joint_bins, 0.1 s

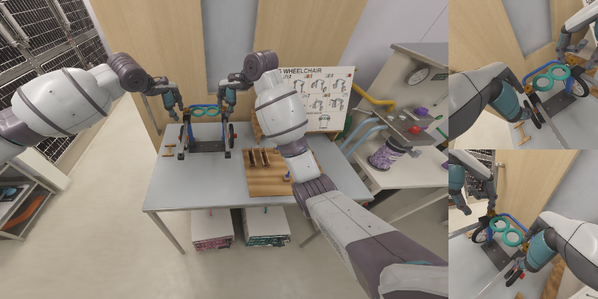R joints 54 13 -21 99 38 -94 12, 748 -35 1127, -6 19 -98, 91 42 3, 28, tips 21 24 153, 22 92 155, 9 54 93. L joints 78 51 -65 106 60 -65 47, 736 162 1128, 0 -20 -98, -98 18 -3, 28, tips 21 -24 153, 22 -92 155, 8 -54 93. Torso joints 556. Head -3 47. Camera 126 -3 1535, 68 -4 -73, -5 -100 0

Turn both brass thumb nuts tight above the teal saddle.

127 130 129 129 130 128 127 59 128 128 128 128 128 128 128 128 128 130 126 125 127 127 128 130 60 128 128 128 128 128 128 128 128 128 128 128 128
